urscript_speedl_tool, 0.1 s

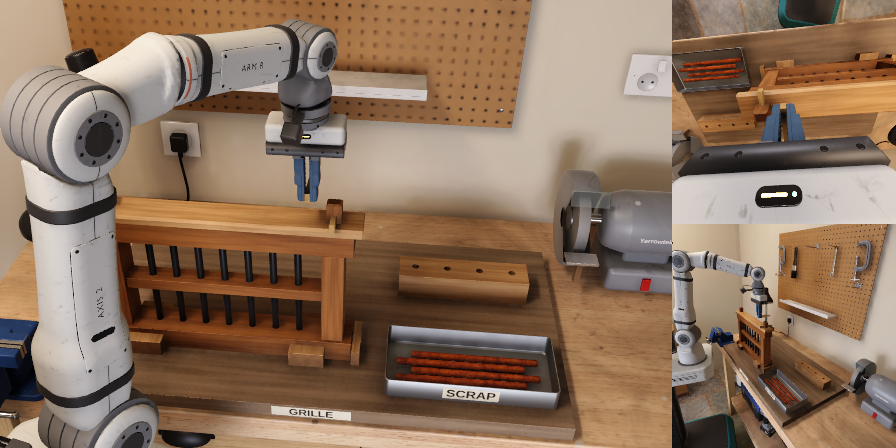R -35 635 972, 1 100 0, -100 1 9, 7. Camera 1001, 1 58 81, 100 -1 0

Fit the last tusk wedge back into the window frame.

speedl(in_tool([0.082, 0.233, 0.001, 0.00, 0.00, 0.00]), a=5)
rq_move(255)
